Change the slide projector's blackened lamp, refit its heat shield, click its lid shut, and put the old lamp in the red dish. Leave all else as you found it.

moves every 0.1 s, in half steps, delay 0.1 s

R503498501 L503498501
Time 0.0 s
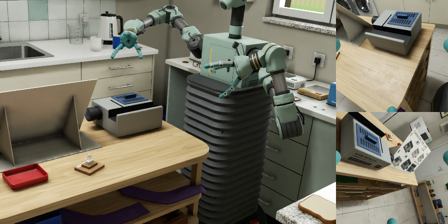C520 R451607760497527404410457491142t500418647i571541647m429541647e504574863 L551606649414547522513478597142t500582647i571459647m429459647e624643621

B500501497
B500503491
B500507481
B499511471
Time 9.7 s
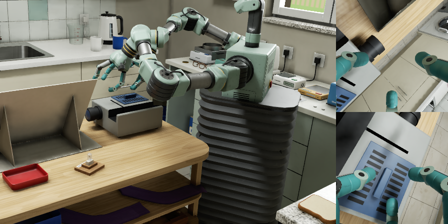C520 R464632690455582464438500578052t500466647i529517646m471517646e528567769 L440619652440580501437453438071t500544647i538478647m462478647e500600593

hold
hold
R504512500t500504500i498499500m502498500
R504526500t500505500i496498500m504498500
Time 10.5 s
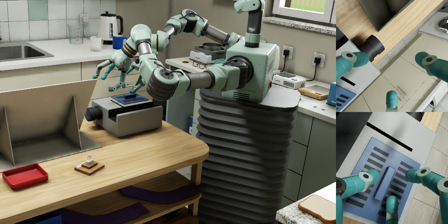C520 R464637690455582464438500578040t500473647i525514646m475514646e526569769 L440619653440580501437453438071t500544647i538478647m462478647e500600593

R503522501t500505500i496498500m504498500
R504514500t500505500i496498500m504498500
R503510501t500505500i496498500m504498500
R504508500t500505500i496498500m503498500
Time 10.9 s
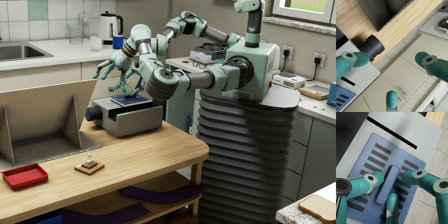C520 R464641690455582464438500578029t500480647i520512646m481512646e526571769 L440618653440580501437453438071t500544647i538478647m462478647e500600593

R503508501t500505500i496498500m502497501
R503506501t500500499i496497500m502497501
R503506501t500499499i496497500m501497501
R503506501i496497500m497500501
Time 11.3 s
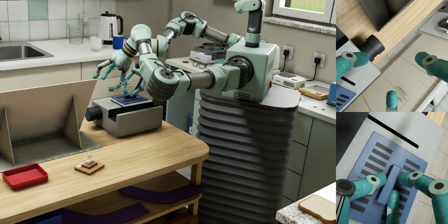C520 R464642690455582464438500578020t500482647i516509646m486510646e525572769 L440618653440580501437453438071t500544647i538478647m462478647e500600593

Ri496498500
R502504499i496498500m495501501
Rt500506498i493496496m505495498
Rt500517491i479487485m519487488
Rt500527484i469481473m530481476
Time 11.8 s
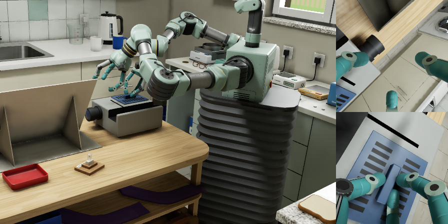C520 R464642690455582464438500578016t500482646i512508647m487509645e525572769 L440618653440580501437453438071t500544647i538478647m462478647e500600593

Rt500529482i470480472m528481475
Rt500529482i474479475m523481478
hold
Ri475478475m522480479
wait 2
R504496500i476477475m521479478
R504490500
R504484500
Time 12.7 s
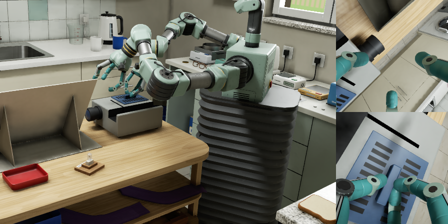C520 R464643690455582464438500578007t500484645i506507643m495508642e525573769 L440619653440580501437453438071t500544647i538478647m462478647e500600593

R505476502
R504462503i477476476m521479479
R500450509t500526483i480477479m518480482
R482448528500504500500t500521488i486480486m511483489
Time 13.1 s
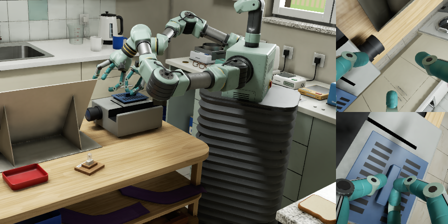C520 R464640690455582464438500578007t500484645i506507643m495507642e526571769 L440618653440580501437453438071t500544647i538478647m462478647e500600593

R465448552500506500500t500522487m512483488 L504498503499498498500e497496504
R446458577500508500500t500528482i483478482m515482485 L512502516499498494500e494482510
R434468594500510500500t500531480i480477479m518480482 L523506534500500487500e484476523
R426480606500510500500t500532478i478476477m520480480 L537510555500500478500e473476537
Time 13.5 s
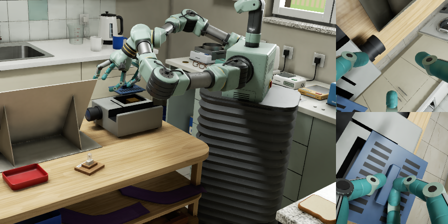C520 R458632697454582466440500580007t500483645i506506644m495507642e527569772 L441619653441581500437454437071t500544647i538478647m462478647e500599594

R424486609500510500500t500530481i479476477 L548516572501500469500e465468552
R425492607500510500500m519480481 L557520588499500461500e456466570
R428494601499510503500 L564524598499500456500
R437496592499510503500 L568528605498500454500
